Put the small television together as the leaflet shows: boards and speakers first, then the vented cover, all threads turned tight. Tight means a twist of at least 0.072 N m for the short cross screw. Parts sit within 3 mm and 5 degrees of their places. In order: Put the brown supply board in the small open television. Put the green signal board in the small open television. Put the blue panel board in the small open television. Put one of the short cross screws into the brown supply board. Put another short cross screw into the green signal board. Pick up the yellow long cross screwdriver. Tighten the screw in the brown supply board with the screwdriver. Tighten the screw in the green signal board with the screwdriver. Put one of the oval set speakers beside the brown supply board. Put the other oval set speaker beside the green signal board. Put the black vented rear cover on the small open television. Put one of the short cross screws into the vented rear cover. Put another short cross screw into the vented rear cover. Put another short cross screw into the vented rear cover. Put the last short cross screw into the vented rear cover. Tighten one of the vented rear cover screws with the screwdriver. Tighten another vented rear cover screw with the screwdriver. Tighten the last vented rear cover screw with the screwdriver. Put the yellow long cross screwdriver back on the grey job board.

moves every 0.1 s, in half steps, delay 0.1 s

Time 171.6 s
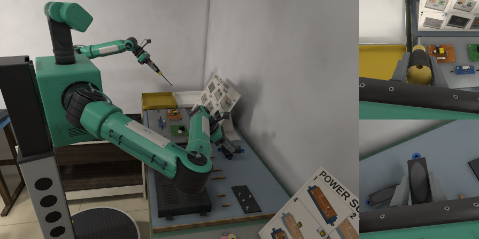C526 R558647476571570497497499400033e508607384 L462599625571571499498501400033e334582635

R418498617500452500500e519520553
R416498616500452500500e520514560
R415498617501450499500
R413498616501450499500
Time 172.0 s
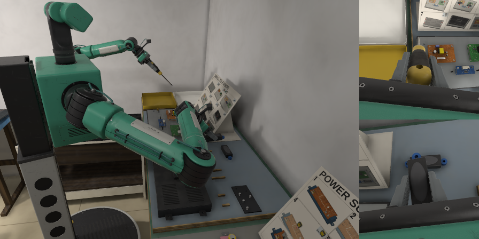C526 R541647501567571522532499405033e512610395 L462599625571571499498501400033e334582635

R415498615500452500500
R413498616501452501500e517510576
R412498615501450501500e515504577
R412498612500450500500e511506579
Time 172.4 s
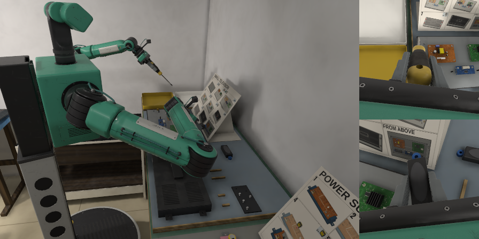C526 R523647526556571544563499422033e515614410 L462599625571571499498501400033e334582635

R412498612500450500500e507506586
R412496612501452501500e504502589
R412496612501452501500e502500589
R410498610501450501500e497496593
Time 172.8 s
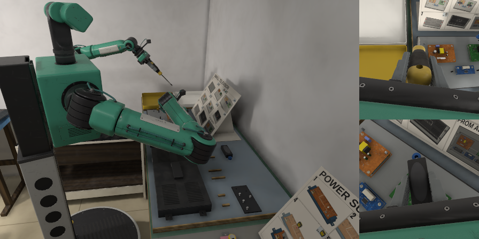C526 R505647550537571560586500449033e517615428 L462599625571571499498501400033e334582635

R412498609501450499500e495492594
R410498608501452499500e489488599
R410496608501452501500e483486600
R410496608501452501500e479482601
